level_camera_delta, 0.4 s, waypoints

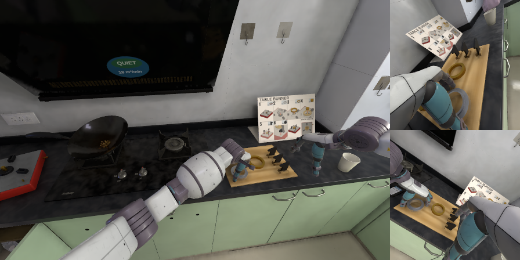R 466 523 505, 0 100 0, -14 0 99, 115, tips 21 -10 153, 30 125 155, 6 126 154. L 243 711 601, 1 100 0, -61 1 -80, 103, tips 22 5 154, 30 -118 155, 6 -119 154. Base. Head 4 36. Camera 1545, 0 59 81, 100 0 0

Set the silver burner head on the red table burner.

R500500500500500500499t500500500i500499500m500500500 L500503500500500500467t500488500i500513500m499512500
